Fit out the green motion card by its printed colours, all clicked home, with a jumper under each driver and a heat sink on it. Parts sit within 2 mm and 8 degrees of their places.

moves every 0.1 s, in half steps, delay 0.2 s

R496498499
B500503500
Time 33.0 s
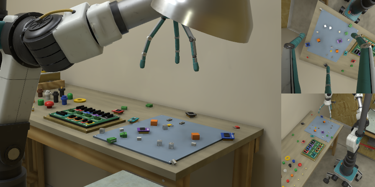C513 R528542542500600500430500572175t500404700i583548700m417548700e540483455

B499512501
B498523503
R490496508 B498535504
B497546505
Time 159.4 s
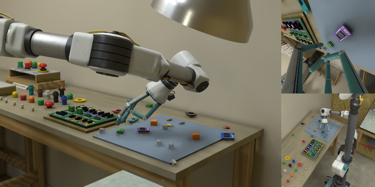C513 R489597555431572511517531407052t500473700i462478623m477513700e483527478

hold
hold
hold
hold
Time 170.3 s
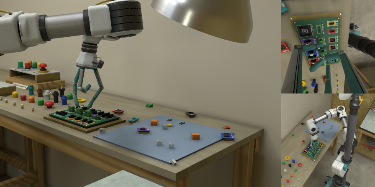C513 R447590590488599496404488477052t500473699i462478623m477514699e489505512

R497504499
R497506499e500498494
R497510499
R496512501
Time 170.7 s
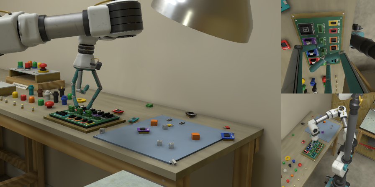C513 R447591590490599497404489475052t500473699i462478623m477514699e489505512

R497514499
R497516499t500499501
R496516499t500497502
R496516499t500495503
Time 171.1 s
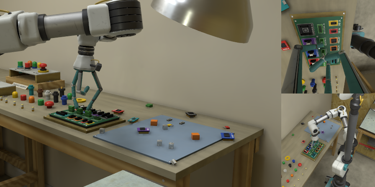C513 R447592590491600498403490476051t500475698i462478623m477514699e489505512

R494516500499498503500t500493504
Rt500493505
Rt500491505
R496518499t500490504
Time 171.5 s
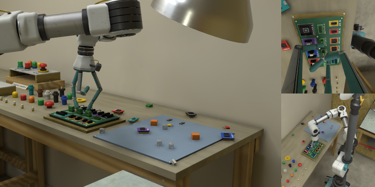C513 R447592590492600498403491475051t500475700i462478623m477514699e489505512

Rt500489502
Rt500488501
Rt500497499
R498516501t500497499
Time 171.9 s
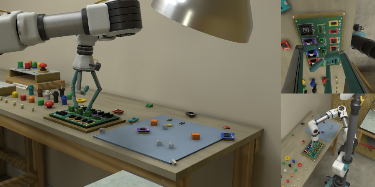C513 R447592590492600498403492475052t500474700i462478623m477514699e489505512

R498510501t500496500
R496502499t500497501
R496494499
R501490496499502503500
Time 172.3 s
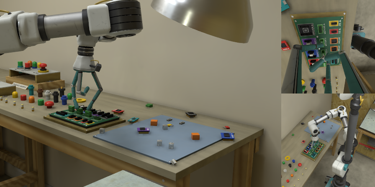C513 R447592590491600498404491475051t500474697i462478623m477514699e489505512

R508484487498508501500
R525476463497522499500
R544468440497536499500
R567462415497554497500
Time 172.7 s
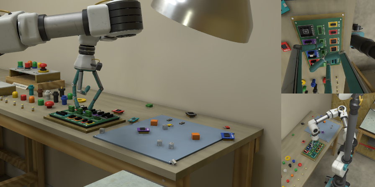C513 R449590588490600497402490480053t500472699i462478623m477514699e489505508

R580462397494564496500
R590468388494572494500
R592480383494574494500
R592496383494574494500
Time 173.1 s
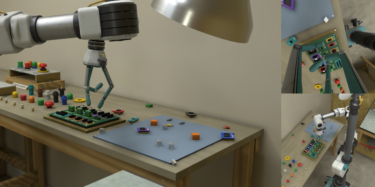C513 R463584571492600498402492517053t500472699i462478623m477514699e485508485

R592508383494574496500
R593516384494574496500
R595518384494574496500
R595520384495574493500
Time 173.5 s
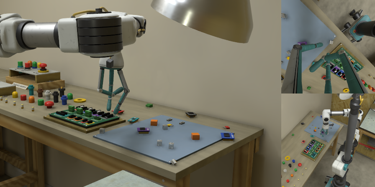C513 R480585550493600499420495560053t500472699i462478623m477514699e475516462

R592520383495574493500
R592520383495574493500
R592520383496574495500
R595520384498574494500
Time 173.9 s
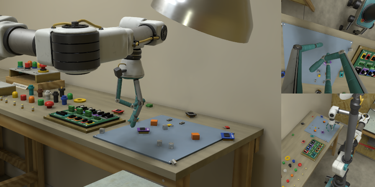C513 R498589529496600500455498589053t500472699i462478623m477514699e464522448

R593520384498574494500
R588518388498570494500
R583516399498564494500
R568514417499554496500
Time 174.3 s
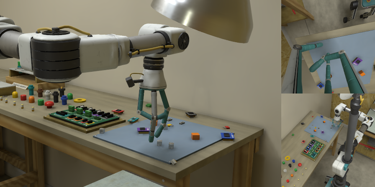C513 R515593508498600500499500600053t500472699i462478623m477514699e456524441

R549510436499542496500
R530504460499526496500
R515500478499514496500
hold
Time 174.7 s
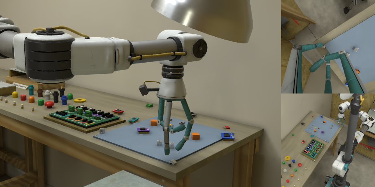C513 R525595495499600500527500596053t500472699i462478623m477514699e454524440

hold
hold
hold
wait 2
Rt500502501m503498500
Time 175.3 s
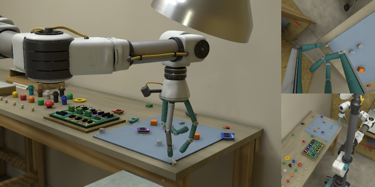C513 R526596494500600500529500596053t500472699i462478623m477514699e454524440

hold
Rt500503501m503498501
Rt500504500m503498500
Rt500504500m504498500
Rt500505500m504498500
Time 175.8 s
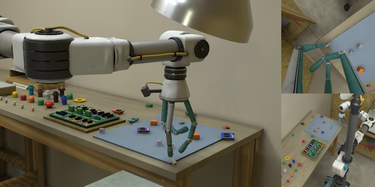C513 R526596494500600500529500596047t500476700i462478623m481511700e454524440

Rt500505500
Rm501499500
hold
hold
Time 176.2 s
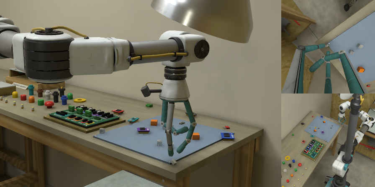C513 R526596494500600500529500596040t500482700i462478623m485509700e454524440

R498504501
R498512501
R496522501
R496526499
R496526499
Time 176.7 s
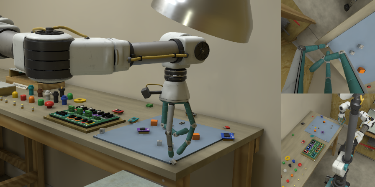C513 R526598494500600500529500596040t500482700i462478623m485509700e454523440

R497522499
R498514501
R498506501
hold
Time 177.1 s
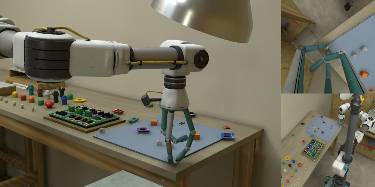C513 R526602494500600500529500596040t500482700i462478623m485509700e455523440

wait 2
Rt500504500m503498500
hold
Rt500504500m503498500
Rt500504500m504498500
